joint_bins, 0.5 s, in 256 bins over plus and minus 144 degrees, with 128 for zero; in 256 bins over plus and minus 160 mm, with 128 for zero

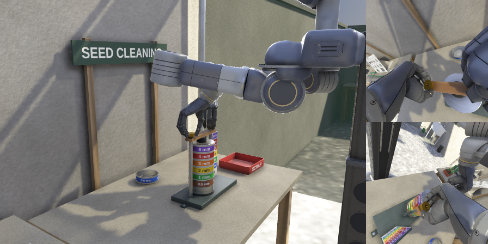R joints 35 87 -83 78 122 -88 -78, 452 -89 277, 0 1 -100, -53 85 1, 21, tips 14 29 124, 21 66 125, 3 64 125, -12 59 122, -28 61 110. L joints 17 100 -94 106 66 -101 119, 455 61 276, 0 -1 -100, -85 -52 1, 22, tips 14 -27 124, 21 -64 125, 4 -64 125, -12 -58 121, -27 -60 109. Torso joints 611. Base. Camera -150 999 561, 55 -81 -21, -83 -56 0

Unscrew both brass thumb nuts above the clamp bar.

124 128 128 124 128 122 119 67 126 115 131 128 139 130 128 134 129 128 129 128 128 129 128 123 134 122 123 138 129 138 68 125 142 131 129 118 130 128 122 129 128 126 128 128 126 128 128 128 128 128
